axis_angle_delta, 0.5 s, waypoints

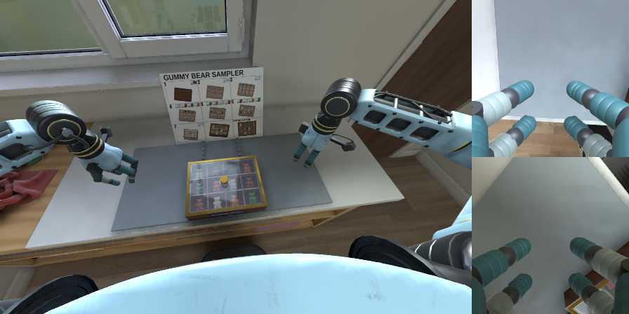R 393 -273 159, -1 0 -100, -71 70 1, 33, tips 18 -24 131, 19 25 131, -19 25 131, -19 -25 131. L 386 307 159, 0 0 -100, 7 -100 0, 27, tips 19 21 131, 19 -22 131, -19 -21 131, -19 21 131. Base. Camera 123 -9 593, 56 -6 -83, -11 -99 0

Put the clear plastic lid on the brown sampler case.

right position: 0.2 -2.2 0.0; rotation: 0.18 -0.98 -0.03 0.6; gripper: 3.3; thumb: 0.0 0.0 0.0; index: 0.0 0.0 0.0; middle: 0.0 0.1 0.0; ring: 0.0 -0.1 0.0
left position: 0.0 0.0 0.0; gripper: 2.7; thumb: 0.0 0.0 0.0; index: 0.0 0.0 0.1; middle: 0.0 0.0 0.0; ring: 0.0 0.0 0.0
base: 0.0 0.0 0.0
